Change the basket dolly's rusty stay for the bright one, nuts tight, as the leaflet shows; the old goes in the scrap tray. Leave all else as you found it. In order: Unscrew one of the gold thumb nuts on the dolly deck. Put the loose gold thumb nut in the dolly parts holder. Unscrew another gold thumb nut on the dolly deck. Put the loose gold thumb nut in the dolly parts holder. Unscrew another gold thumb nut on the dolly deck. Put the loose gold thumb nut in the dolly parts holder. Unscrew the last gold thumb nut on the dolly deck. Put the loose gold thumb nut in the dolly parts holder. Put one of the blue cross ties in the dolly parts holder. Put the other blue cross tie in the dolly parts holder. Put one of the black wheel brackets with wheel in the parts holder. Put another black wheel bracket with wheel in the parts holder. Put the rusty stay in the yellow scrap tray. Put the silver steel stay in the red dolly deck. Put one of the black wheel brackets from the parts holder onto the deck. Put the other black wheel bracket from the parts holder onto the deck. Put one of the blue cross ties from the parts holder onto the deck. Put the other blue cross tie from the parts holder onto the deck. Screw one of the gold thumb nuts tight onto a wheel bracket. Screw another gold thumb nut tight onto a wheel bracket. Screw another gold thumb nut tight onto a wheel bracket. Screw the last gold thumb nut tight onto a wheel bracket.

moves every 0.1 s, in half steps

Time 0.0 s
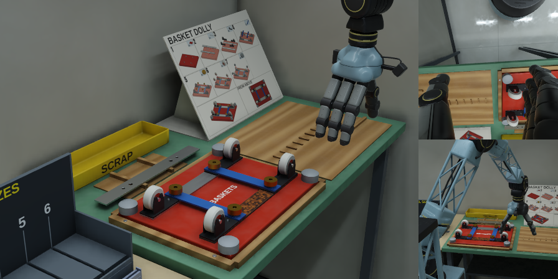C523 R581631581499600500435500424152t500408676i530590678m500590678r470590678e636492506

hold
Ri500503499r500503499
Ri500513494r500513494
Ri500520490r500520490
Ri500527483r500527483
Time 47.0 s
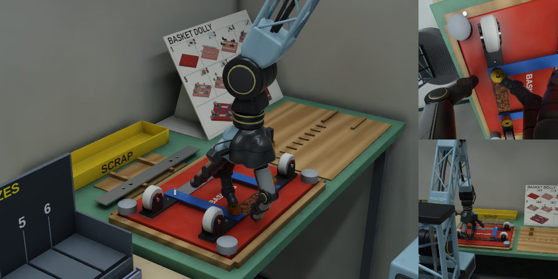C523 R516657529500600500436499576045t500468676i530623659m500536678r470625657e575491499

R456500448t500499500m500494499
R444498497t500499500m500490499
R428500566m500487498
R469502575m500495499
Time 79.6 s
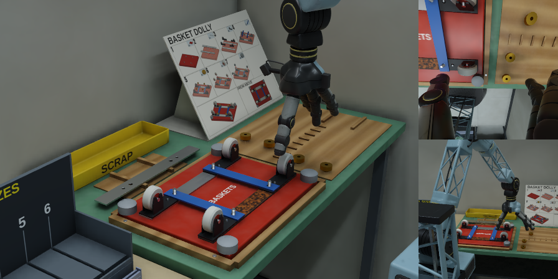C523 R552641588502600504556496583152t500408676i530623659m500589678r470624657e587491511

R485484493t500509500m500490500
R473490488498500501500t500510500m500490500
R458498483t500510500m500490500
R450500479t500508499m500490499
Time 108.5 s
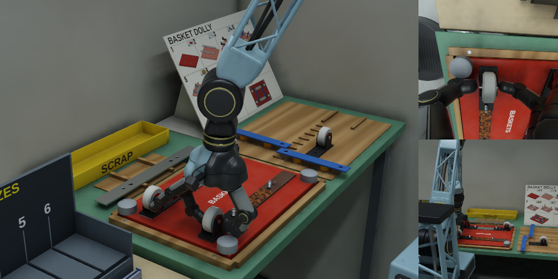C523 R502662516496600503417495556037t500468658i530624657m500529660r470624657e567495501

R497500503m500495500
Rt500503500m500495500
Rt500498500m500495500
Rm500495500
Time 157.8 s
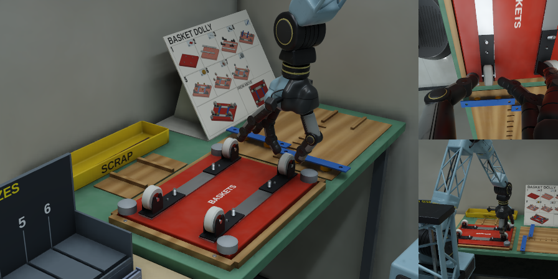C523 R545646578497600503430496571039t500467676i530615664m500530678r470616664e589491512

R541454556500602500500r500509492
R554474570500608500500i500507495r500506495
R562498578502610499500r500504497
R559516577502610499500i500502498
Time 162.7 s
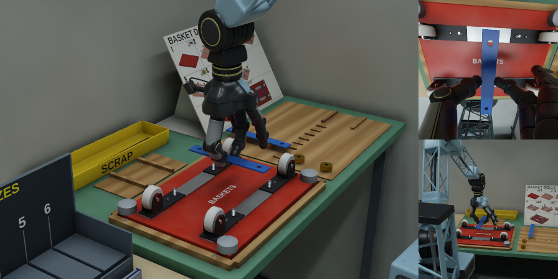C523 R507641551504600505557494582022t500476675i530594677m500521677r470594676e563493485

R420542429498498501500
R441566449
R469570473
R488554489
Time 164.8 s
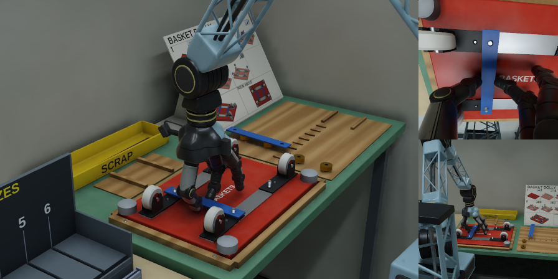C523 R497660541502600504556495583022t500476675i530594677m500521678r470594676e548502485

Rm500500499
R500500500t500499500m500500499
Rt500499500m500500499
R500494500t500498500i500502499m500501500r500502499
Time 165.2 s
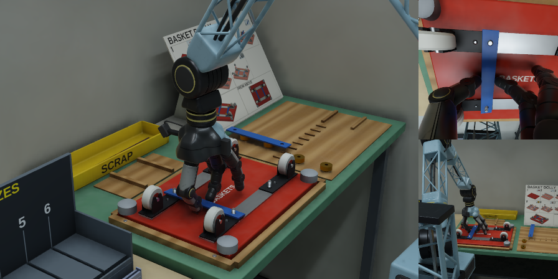C523 R497660541502600504556495583025t500474675i530594677m500523678r470594676e548502485

R501468504t500494500i500504498m500506500r500504498
R503438509t500492500i500516491m500507500r500514493
R514414533t500495500i500520489r500522488
R524412562i500520488r500520488
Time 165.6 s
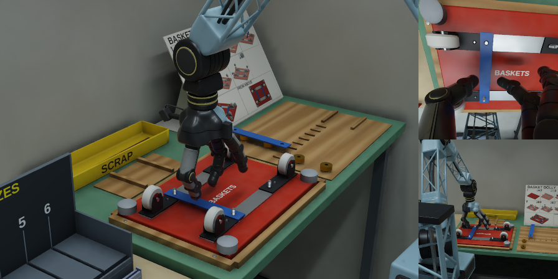C523 R498649544502600505556495583038t500468675i530608669m500529678r470608669e554498483

R536436595499502498500i500514489r500514490
R545468616i500507494r500509493
R547492626499502498500i500505496r500506495
R549498627500502500500
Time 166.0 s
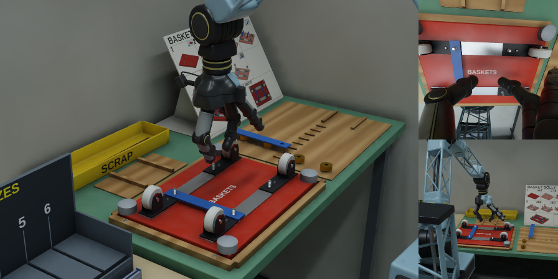C523 R506640566503600504557495582039t500468675i530619662m500530678r470623659e559497492

R549500625500504500500i500505496m500501500
R549500625i500503497r500501499
R547502628i500502498
R549500627503502501500i500503497
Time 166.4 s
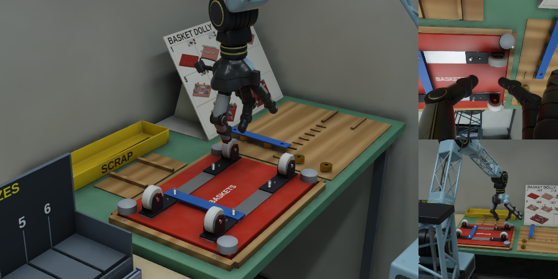C523 R514640589503600504558495581040t500468675i530622659m500531678r470624658e559503507

R549500627
R549500625500504500500
R549506625
R547516621
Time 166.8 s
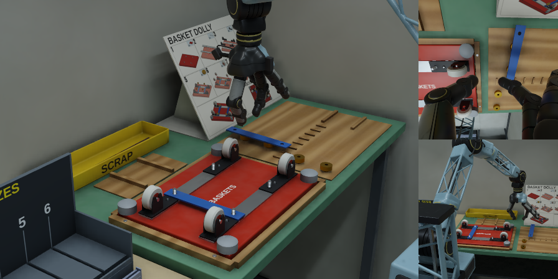C523 R524640615503600503560495580040t500468675i530622659m500531678r470625657e560512524

R541544602503502501500
R530570579
R517578547
R507564519
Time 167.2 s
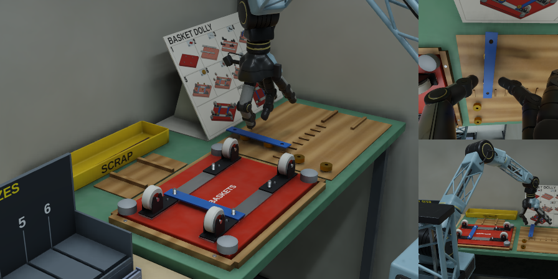C523 R532653635503600503560496580040t500468675i530622659m500531678r470625657e560524538

R501536502
R499514498
R499502498
hold
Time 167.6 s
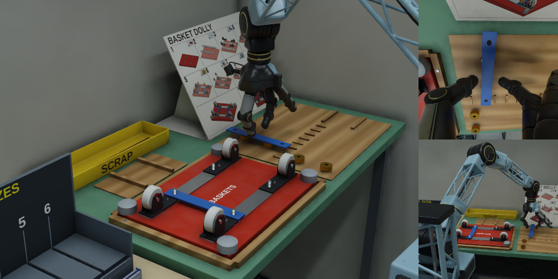C523 R532657636503600504561495579040t500468675i530622659m500531678r470625657e559526539

hold
hold
R500510500
R501522502
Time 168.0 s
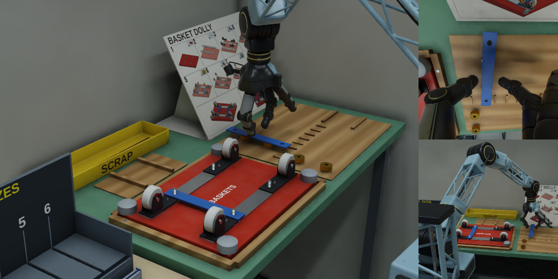C523 R532657636503600504561495579040t500468675i530622659m500531678r470625657e559526539

R503530501
R502528499t500501500i500503498m500499500
R499520498t500504500m500496500
R500512500
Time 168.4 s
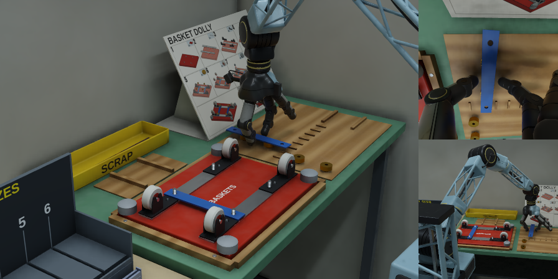C523 R532663636503600504560495579038t500469675i530623658m500530678r470625657e558529541

Rt500504500m500496500
Rt500504500m500496500
Rt500504501m500496501
Rt500504501m500496501
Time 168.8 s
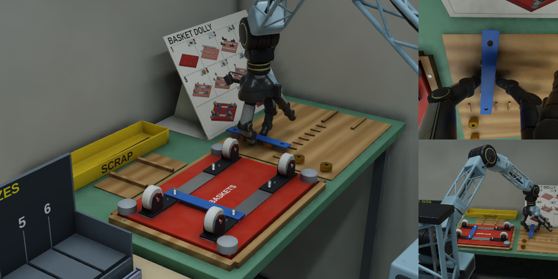C523 R532664636503600504561495579029t500473675i530624657m500525678r470625657e558529541

Rt500499500m500496500
Rm500494500
Rt500504499m500495499
Rt500510497i500495504m500488495r500496503
R500494500t500516496i500493506m500481492r500493506
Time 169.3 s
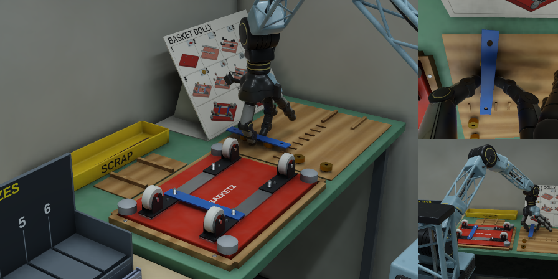C523 R532664636503600504561495579023t500474676i530624658m500521678r470623658e558529541

R500488500t500516495i500492506m500479491r500493506
R500476500i500492506m500479491r500492506
R500470500i500492506m500478491r500492506
R500476500i500492505r500492506
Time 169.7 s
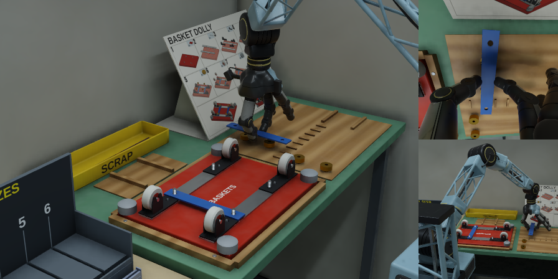C523 R532660636503600504561495579022t500476676i530614665m500521678r470614666e559528540

Ri500492505r500492505
Ri500492505r500492505
Ri500492505r500493504
R499492498i500492504r500493504
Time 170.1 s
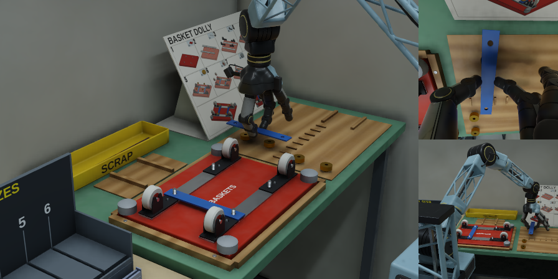C523 R532659636503600504561495579022t500476676i530604672m500521678r470605672e559527540

R498466494i500491504r500494503
R496438482
R488428447i500496502r500497501
R479436410500498500500r500497501
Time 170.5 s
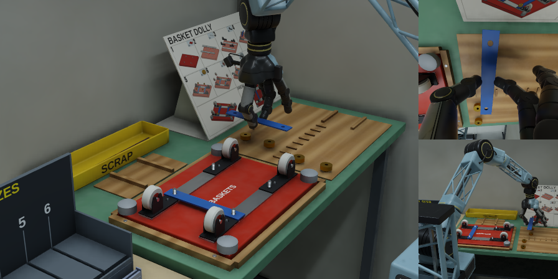C523 R531649631503600504560495579022t500476676i530595675m500521678r470598675e560520534

R471460381499496498500r500496501
R468484369499496498500
R467500365499496498500
R467500365497496499500
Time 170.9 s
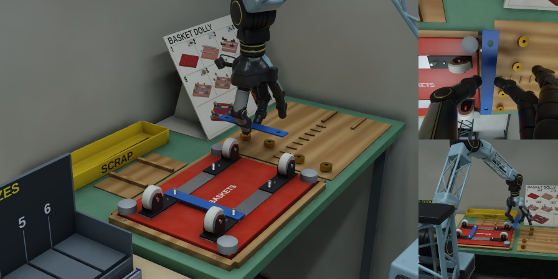C523 R525645606503600505558494581022t500476676i530595676m500521678r470594676e560507516

R468498363497496499500
R468504367498496501500
R472524385
R479546410497496499500
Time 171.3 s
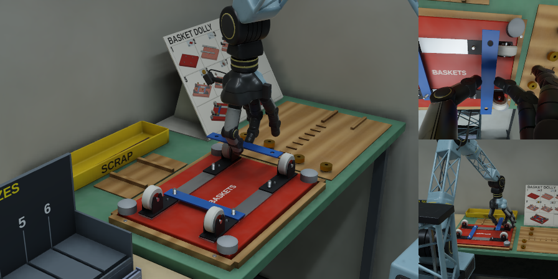C523 R519646579502600505556494582022t500476676i530594676m500521678r470594676e560499501

R488556449
R495548479
R499528498
hold
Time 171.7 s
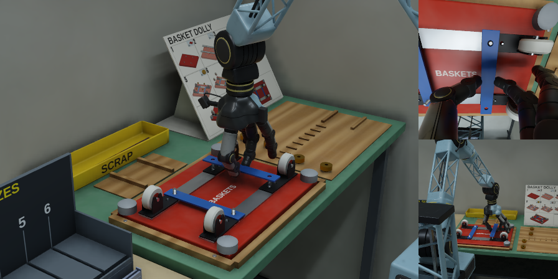C523 R517656572503600504555495583022t500476676i530594676m500521678r470594676e556502502

R500498500
hold
hold
hold
hold
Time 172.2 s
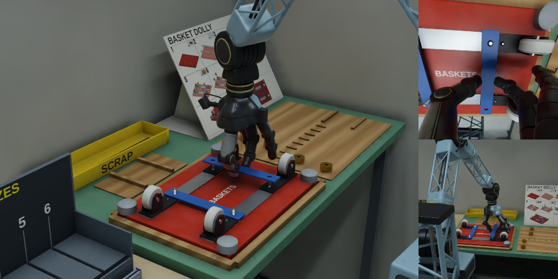C523 R517656572503600504555495583022t500476676i530594676m500521678r470594676e556502502

R503500501503502501500
R503506501
R502512499
R500518500
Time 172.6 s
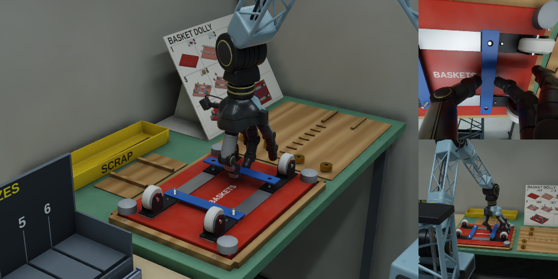C523 R518657572503600505556494583022t500476676i530594676m500521678r470594676e556502502

R500520500
R500514500
hold
hold
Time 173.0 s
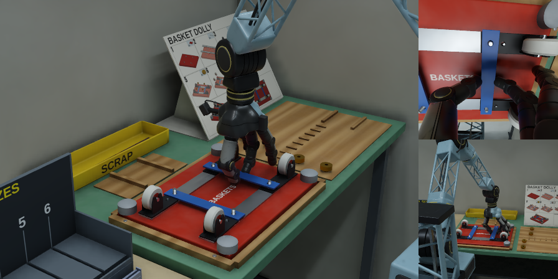C523 R517660572503600505556495583022t500476676i530594676m500521678r470594676e555504503

R502504499t500511496m500484494
Rt500504499m500494498
Rt500499500m500500501
R501502502m500499500
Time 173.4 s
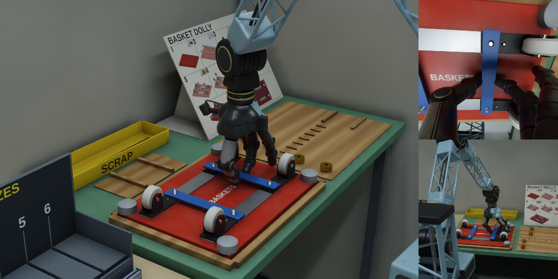C523 R517660572502600505556495583023t500476675i530594676m500523678r470594676e555504503

R501500502t500498500m500499499
R503494501t500498500m500500499
R504468501t500496500i500502499m500502499r500502499
R510438503t500492500i500511494m500507499r500511495
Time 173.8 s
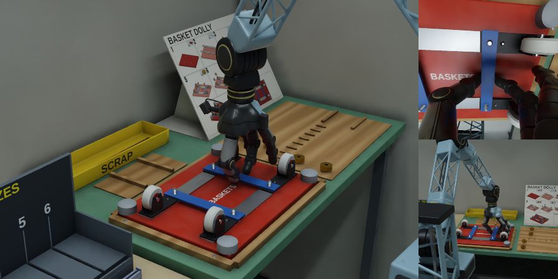C523 R518658573503600505556494583027t500473675i530595676m500524678r470595676e556503502

R533414514t500493500i500520489m500507500r500516491
R560412525498500501500t500496500i500520488r500520488
R592436539i500514491r500518488
R613466549i500511492r500514490
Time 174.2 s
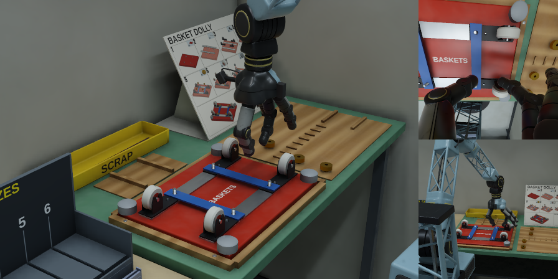C523 R526643576502600505556495583039t500467676i530614665m500530678r470613666e568494499

R621490555497500499500i500508494m500501500
R624500556i500505496r500504497
R624508556i500502498r500502498
R618520552
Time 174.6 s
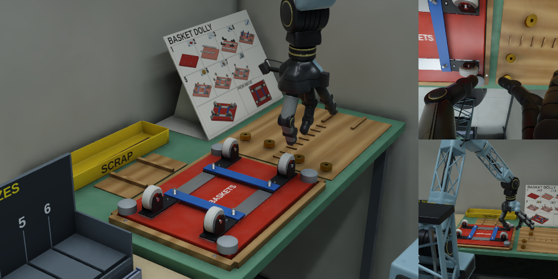C523 R554641589502600504556496583040t500467676i530624658m500531678r470625657e578492506

R600548543498500501500
R575574531i500503497r500504496
R543582519r500505496
R517568507
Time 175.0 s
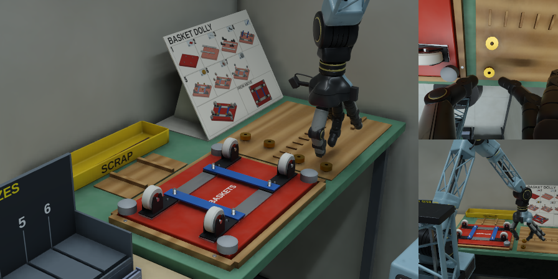C523 R570654596502600502556497583040t500467676i530622659m500531678r470622659e581497519

R503538501r500503497
hold
hold
hold
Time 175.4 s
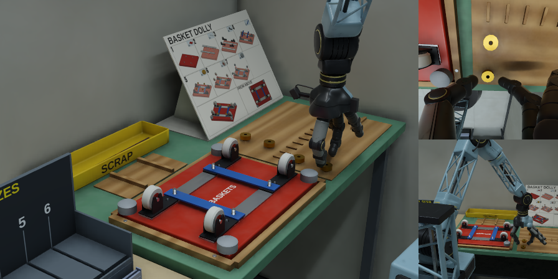C523 R571659597502600503556497583040t500467676i530622659m500531678r470625657e579500522

hold
hold
R502508499
R503518501
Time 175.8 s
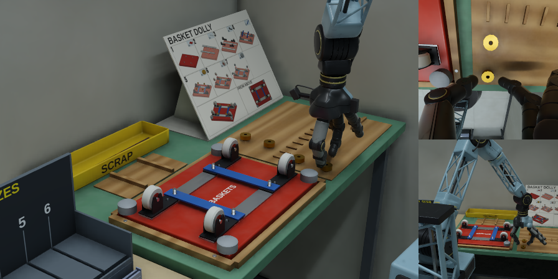C523 R571660596502600503556497583040t500467676i530622659m500531678r470625657e579500522

R501528502
R500528500t500501500i500503498m500498500
R499520498t500504500m500495500
R500510500
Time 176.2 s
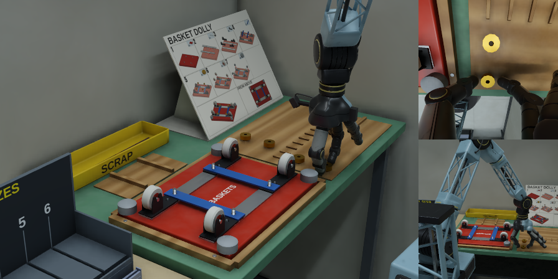C523 R571664597502600503556497583035t500469676i530624658m500528678r470625657e578502525

Rt500504500m500495500
Rt500504500m500495500
Rt500504500m500495500
Rt500504500m500495500
Rt500500501m500499499
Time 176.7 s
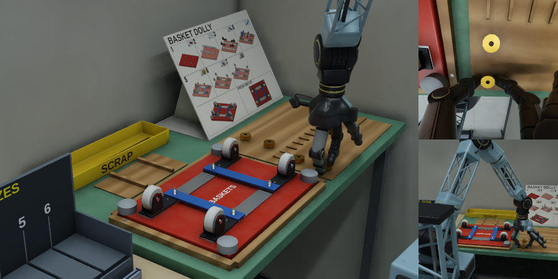C523 R571665597502600503556497583027t500473676i530625657m500523678r470625657e578503525

Rt500504499i500497502m500492497r500497503
Rt500508497i500493506m500486495r500493506
Rt500511496i500492506m500483494r500493506
R502496499i500492506r500492506
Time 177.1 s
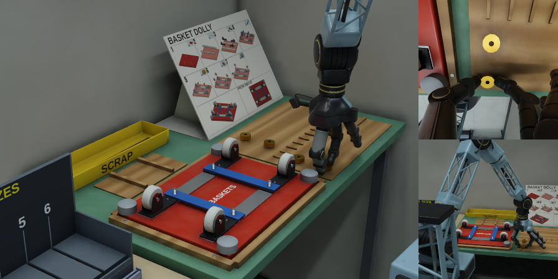C523 R571665597502600503556497583024t500474675i530619662m500522677r470620661e578503526

R500488500t500511496i500492506m500483494r500492506
R500476500t500507498i500492505m500488496r500492506
R500470500t500504499i500492505m500493498r500492505
R500478500i500492505r500492505
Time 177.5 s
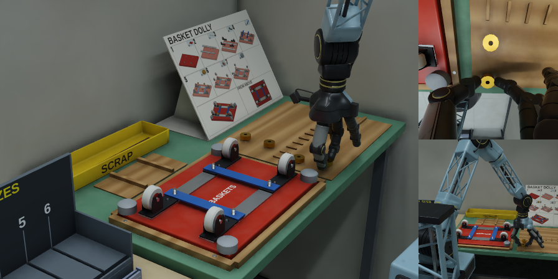C523 R571661597502600503556497583025t500474675i530609668m500522678r470610668e579501523

Rt500506498i500493504m500491497r500492505
Rt500507498i500493504m500489497r500492505
Rt500508498i500493504m500487496r500493504
R500494500t500510497i500494503m500485495r500496502
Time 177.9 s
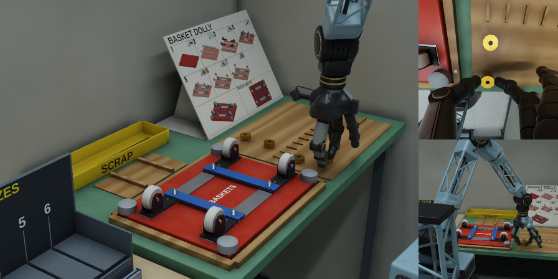C523 R571660597502600503556497583025t500473675i530600673m500522678r470601674e579500522

R497470499t500511497i500494503m500483494r500498501
R494442494500492500500r500498501
R477420478500456500500
R461418461500420500500
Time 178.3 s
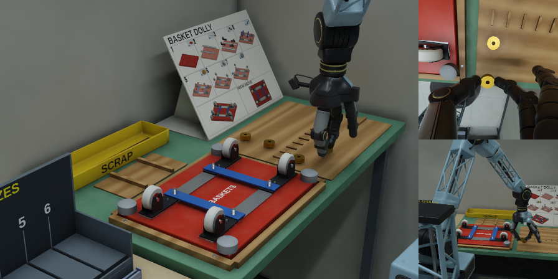C523 R570652596502600503552497586024t500474675i530595676m500522678r470598675e583495516

R438436444500400500500
R420464429499396498500
R409486422499396498500
R407498418498396501500
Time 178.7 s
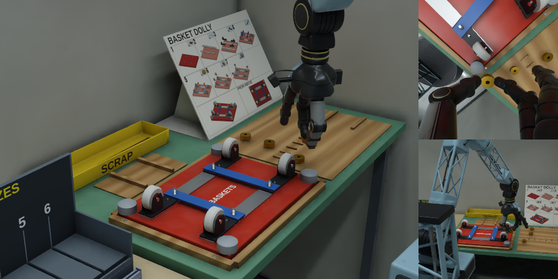C523 R556641583500600504483496599024t500474676i530595676m500522678r470598675e589488505

R409502418498396501500
R413510423498398501500
R429532436498402501500
R450554454498412501500
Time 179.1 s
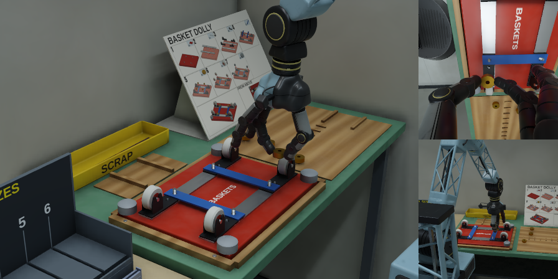C523 R536643565497600503416496554024t500474676i530595676m500522678r470598675e588488504

R472560476498446501500
R488548489498480501500
R499526498
R503510501
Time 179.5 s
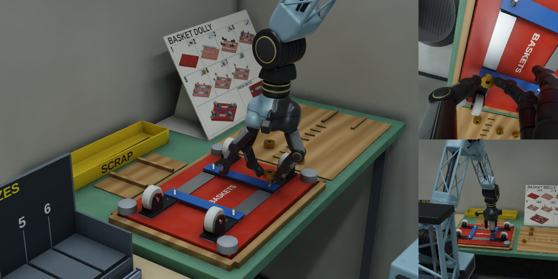C523 R533653562497600501405497532024t500474676i530595676m500522678r470598676e584492510

hold
hold
hold
R500500500
R499506498
